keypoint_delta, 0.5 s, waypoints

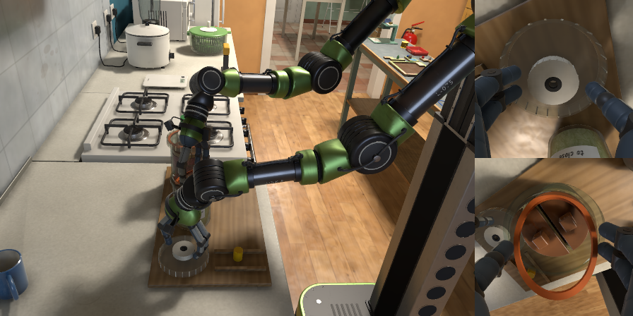R -87 592 885, -2 100 -5, 36 5 93, 89, tips 0 -52 146, 12 54 147, -12 54 147. L -94 717 730, 0 100 0, -92 0 40, 68, tips 0 43 146, 12 -42 146, -12 -42 147. Base. Camera 774, 3 53 85, 100 -6 0

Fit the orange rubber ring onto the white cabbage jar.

R500504500498499496501500504t500498500i500500500m500500500 L500508500496499501504499498t500500500i500500500m500500500 B500500500
